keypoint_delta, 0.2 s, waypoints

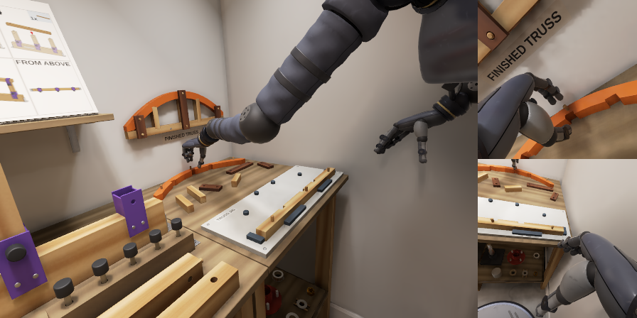R 444 196 632, -35 93 -15, -49 -4 87, 96, tips 15 -12 123, 21 106 124, 4 106 125, -13 107 122, -28 104 102. L -205 265 921, -25 95 21, 74 33 -59, 44, tips 16 -17 124, 24 -76 126, 6 -76 125, -10 -41 66, -22 -39 60. Camera 327, -2 28 96, 100 7 0

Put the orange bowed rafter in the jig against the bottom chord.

R500500500501500499501500500 L492511506500501499494496504t500500500i500500500m500499500r500500499l500500500
